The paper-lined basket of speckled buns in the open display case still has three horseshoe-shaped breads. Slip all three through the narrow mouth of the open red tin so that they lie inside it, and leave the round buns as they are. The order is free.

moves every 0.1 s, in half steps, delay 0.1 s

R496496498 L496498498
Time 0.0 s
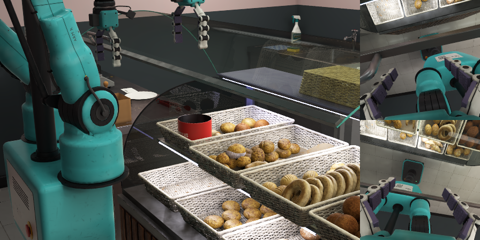C516 R504554607500600500549500413116e424495536 L442574658500600500549500413116e351512600

R492482496 L491498501
R483458490 L482498505
R457444476 L466498511
R424446458 L450496515
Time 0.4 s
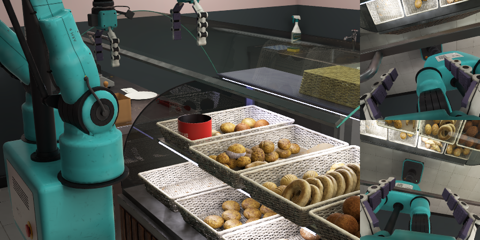C516 R502550607500600500549500413116e424496536 L440574658500600500549500413116e351513599

R395462439 L436496520
R378478429 L427496521
R373492425 L427498521
R374498427 L431498523
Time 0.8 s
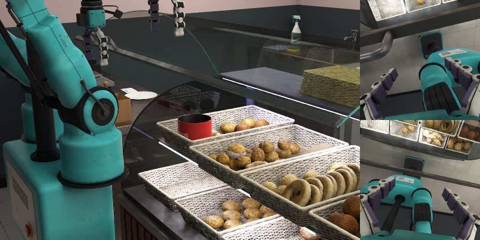C516 R486544598501600500549500413116e415501525 L430573662501600499549499413116e355517588

R386500433 L442498521
R404500445 L454498517
R432500462 L469498512
R464500479 L483498507
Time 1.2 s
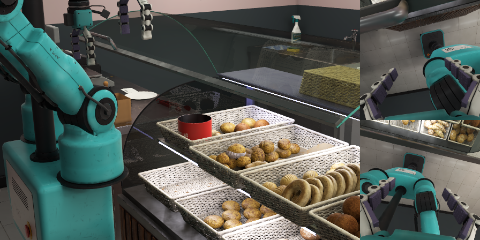C516 R468544587501600500549500413116e409512508 L421573665501600499549499413116e364520576

R485498493
R496498501
hold
hold
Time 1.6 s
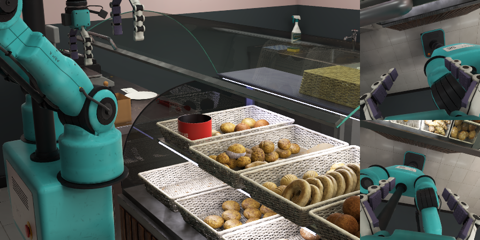C516 R465544585500600500549500413116e409515503 L420573665500600500549500413116e366521574

hold
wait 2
R498496501 L499496503
hold
hold
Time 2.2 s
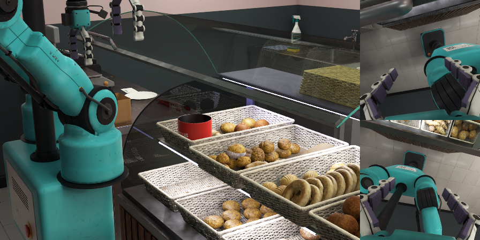C516 R465544585500600500549500413116e409515504 L420573665500600500549500413116e366521574

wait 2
R500500500 L500500500
R500504500e500508500 L500506500e499508498
R500512500e500516500 L500512500e499516498
R500520500e500524500 L499522498e499526498
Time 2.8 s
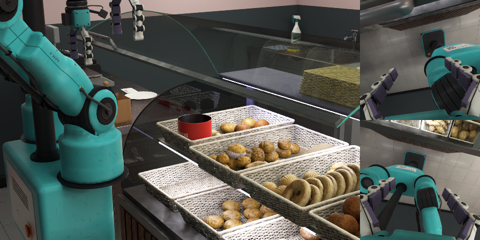C516 R465544585500600500549500413116e409515503 L420573666500600500549500413116e366521574

R500530500e500532500 L499530498e501534497
R500538500e500540500 L498538501e502542499
R498548501e500550500 L498546501e502550499
R498554501e501556497 L498554501e500554500
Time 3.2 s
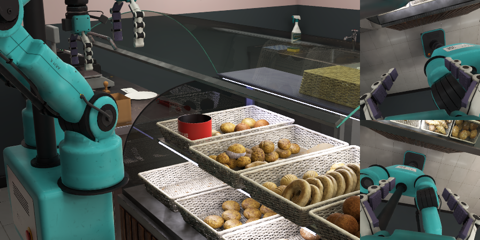C516 R465548585500600500549500413116e409520503 L420577665500600500549500413116e366526574

R498562501e499558496 L500562500e499558498
R500566500e498560497 L500566500e499558498
R500564500e498560497 L500564500e499558498
R500558500e499558498 L500558500e499558498
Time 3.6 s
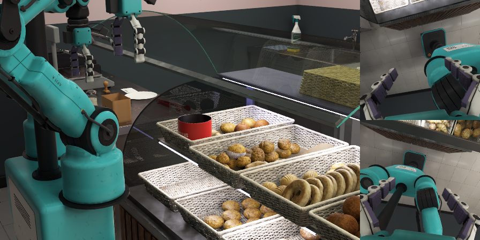C516 R465559585500600500549500413116e409529503 L419588666500600500549500413116e366535574

R500556500e499558498 L500556500e500558500
R500554500e499558498 L500556500e500558500
R500556500e499558498 L500556500e500558500
R498556501e499558498 L500556500e500558500
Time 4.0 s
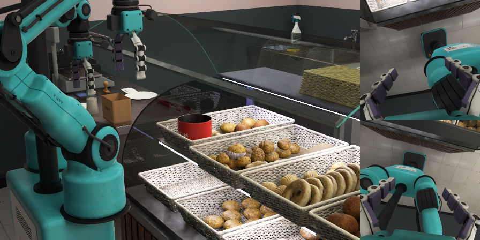C516 R465569585500600500549500413116e409539503 L420598666500600500549500413116e366544574

R498556501e499558498 L500556500e500558500
R498554501e500558500 L498554501e500558500
R500554500e500558500 L498556501e502558499
R500552500e500558500 L498554501e502558499
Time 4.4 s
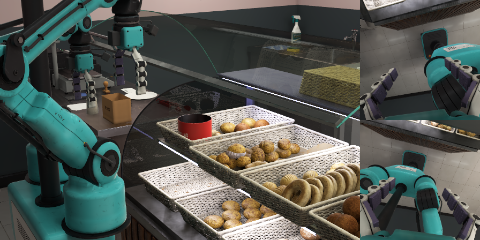C516 R465578585500600500549500413116e409548503 L420607666500600500549500413116e366554574

R500556500e499558498 L500556500e500558500
R500554500e500558500 L500554500e500558500
R500556500e499558498 L500556500e500558500
R500558500e499560498 L500558500e500558500
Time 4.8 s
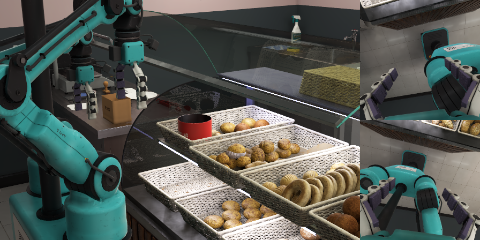C516 R465587585500600500549500413116e409558503 L419616666500600500549500413116e366563574

R500556500e499558498 L500556500e500558500
R498558501e499558498 L500556500e500558500
R497554499e501558497 L500554500e500556500
R497552499e502556499 L500552500e500556500
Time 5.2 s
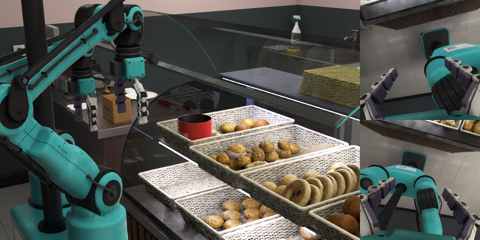C516 R465596585500600500549500413116e409567503 L420625666500600500549500413116e366572574

R500554500e499556498 L500554500e500556500
R500552500e500556500 L498552501e500556500
R500554500e500556500 L498554501e502558499
R500554500e500556500 L498554501e502558499
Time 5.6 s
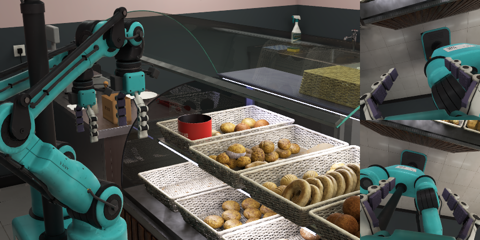C516 R465607585500600500549500413116e409576503 L420636666500600500549500413116e366582574

R500554500e500556500 L500554500e500558500
R500558500e499558498 L500558500e499558498
R500556500e500558500 L500556500e499558498
R500556500e500558500 L500556500e499558498
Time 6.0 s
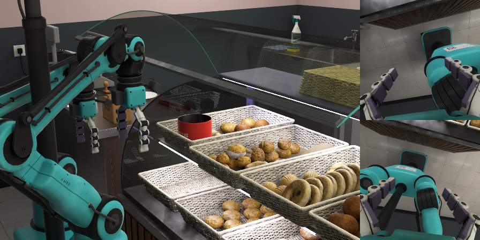C516 R465616585500600500549500413116e409586503 L419645666500600500549500413116e366591574

R498554501e500558500 L500554500e500558500
R498554501e502558499 L500556500e500558500
R498554501e502558499 L500556500e500558500
R500554500e500558500 L500556500e500558500
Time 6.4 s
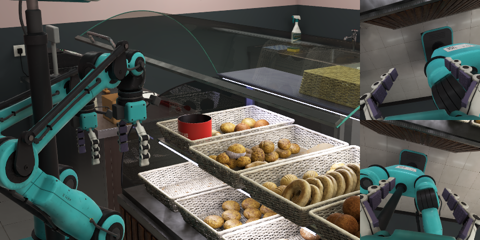C516 R465625585500600500549500413116e409595503 L420654666500600500549500413116e366600574

R500554500e500558500 L500554500e500558500
R500552500e500558500 L500550500e500558500
R500546500e501556502 L500546500e500558500
R500538500e501548502 L498538501e500550500
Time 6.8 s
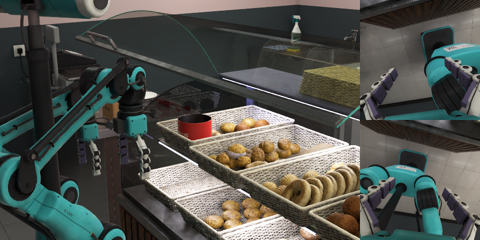C516 R465635585500600500549500413116e409605503 L420664666500600500549500413116e366610574

R500530500e501536502 L498530501e502538499
R500520500e500524500 L498520501e502524499
R500512500 L500512500
hold
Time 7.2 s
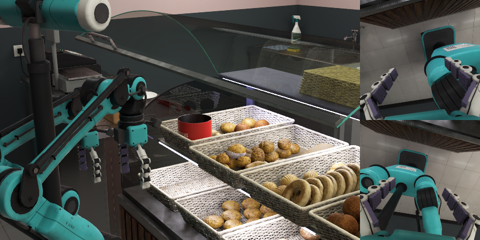C516 R465640585500600500549500413116e410611504 L419669666500600500549500413116e367617574

hold
hold
L527496496502500496460
L557492495503502491460
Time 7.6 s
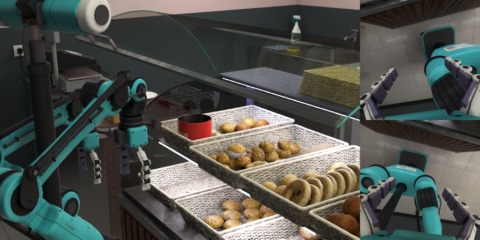C516 R465641585500600500549500413116e409612504 L420670666500600500549500413116e366617574

L595486493507502485460
L620484490508502480460
L637482488511502478460
L643482486510504476474
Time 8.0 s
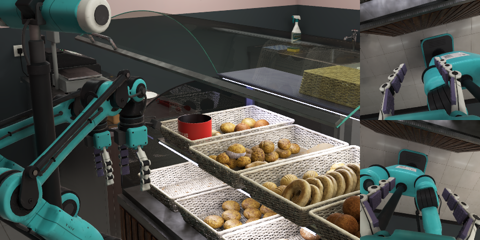C516 R465641585500600500549500413116e409612504 L434668664507600504548500413071e357615584

L646482486509504474500
L646480486509504474500
L646480486511502473500
L646478486511502473500
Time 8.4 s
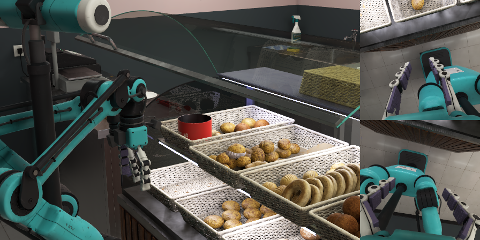C516 R465641585500600500549500413116e409612504 L455666663518598509547499412049e352608602

L646476489511504473500
L645472492511504473500
L645466495511504473500
L644462500509502474500
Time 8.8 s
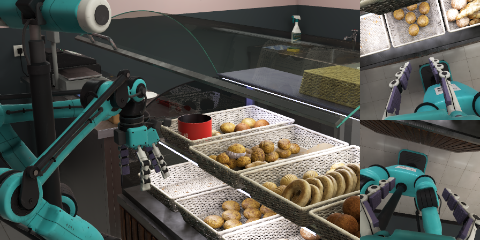C516 R465641585500600500549500413116e409612503 L481662661533593515545498411049e358600616

L641456507507502475500
L640454512508502477500
L639458521508502480500
L637466532507502483500
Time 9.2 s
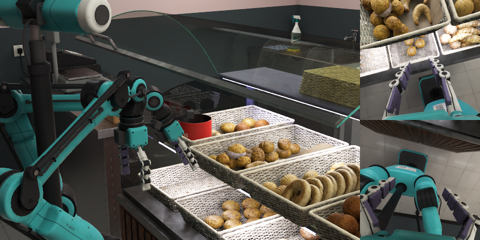C516 R465641585500600500549500413116e410612503 L502656661543588518544497410049e371594623

L636476545505502487500
L632484554
L633490561
L630494565
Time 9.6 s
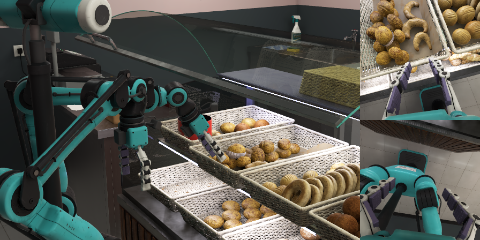C516 R465641585500600500549500413116e410612503 L524652667550584520543497410049e389589628

L629496566502500499500
L627498568
L626500569501500502500
L626504569501500504500
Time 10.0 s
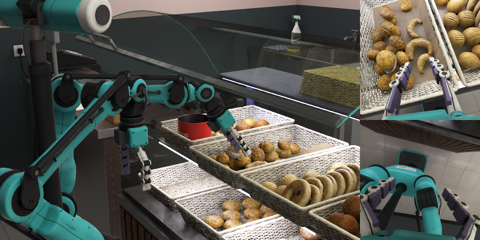C516 R465641585500600500549500413116e410612503 L548652679550584521543497410049e411590634

L624510570497500514500
L620518568494500523500
L603524560491500528500
L580524549491500526500
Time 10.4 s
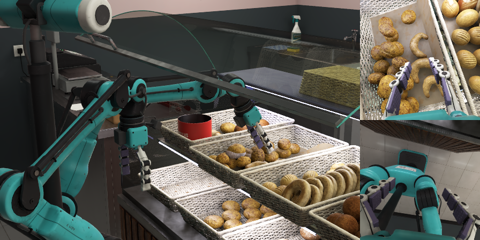C516 R465641585500600500549500413116e410612503 L568654690542589519543499410049e437598643

L548516530494500516500
hold
hold
hold
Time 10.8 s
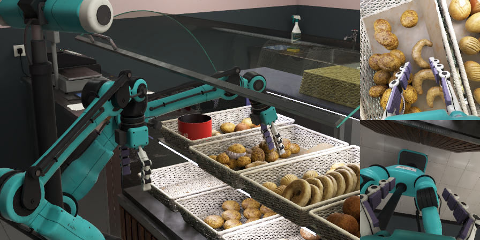C516 R465641585500600500549500413116e410612503 L577657695532593515543500410049e456613650

hold
R498498501 L498498501500500500500
hold
hold
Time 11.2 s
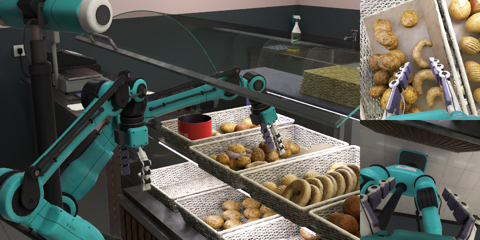C516 R465641585500600500549500413116e409612503 L577657695533593515543500410049e456613650

L503512508500498500500
L509528516500496500500
L514544524500494500500
L517550525
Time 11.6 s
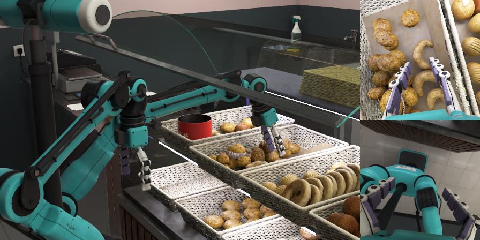C516 R465641585500600500549500413116e410612503 L578660696532593516544500410049e457614651

L516550520
L515548514500498500500
L512544511
L511538509
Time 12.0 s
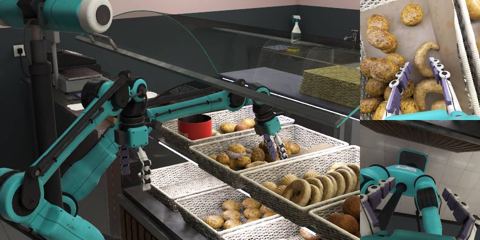C516 R465641585500600500549500413116e410612503 L581668699532593516545500411049e460617653

L507526507
hold
hold
hold
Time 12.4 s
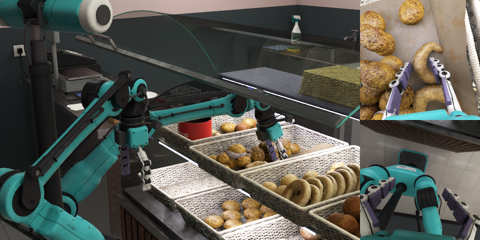C516 R465641585500600500549500413116e410612503 L582673701532593516546500411049e462619653

hold
hold
L497496499
hold
hold
L497496499500500500490
L497496499500500500479
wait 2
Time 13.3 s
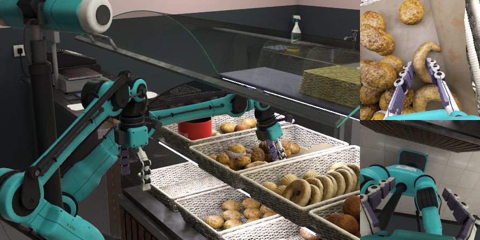C516 R465641585500600500549500413116e410612503 L582673701532593516546500411035e462619653

hold
hold
L501492502
L508480504500500500497
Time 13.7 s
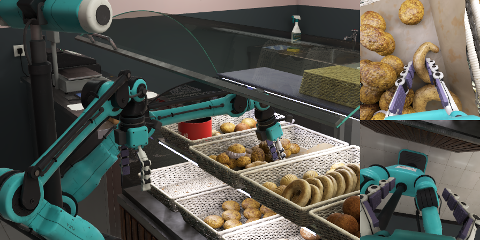C516 R465641585500600500549500413116e410612503 L582673701532593516546500411031e462619653

L509460506
L503438505
L484416501500494500500
L459398497500486500500
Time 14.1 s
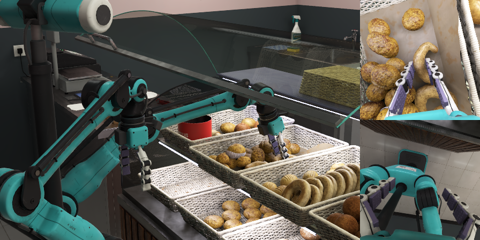C516 R465641585500600500549500413116e410612503 L584667701531594516546500411029e464622654

L432390501498480501500
L416390512498474501500
L405410539497470502500
L401438568497468502500
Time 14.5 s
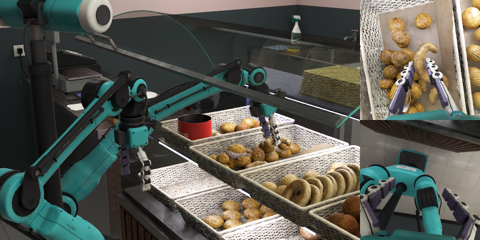C516 R465641585500600500549500413116e410612503 L575652702529594518554500416029e461618654

L400464591497466502500
L399480604497466502500
L398488609497466502500
L398490609497466502500
